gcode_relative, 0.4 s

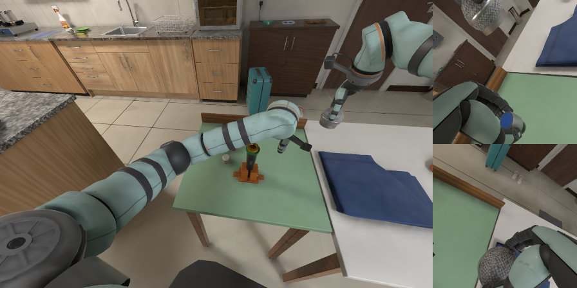R 633 -119 271, -40 9 -91, 89 -20 -41, 50, tips 13 7 105, 18 70 105, 4 70 106. L 571 -11 158, 1 0 -100, -98 22 -1, 20, tips 13 -24 104, 18 -56 105, 3 -56 105. Base. Camera 142 33 583, 62 30 -73, 39 -92 -5

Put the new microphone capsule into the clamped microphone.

T1 G91 G1 X-0.1 Y0.3 Z0.1 A0.0 B0.0 C0.0 S35.2
T2 G91 G1 X-33.2 Y51.5 Z67.5 A0.0 B0.0 C0.0 S5.1
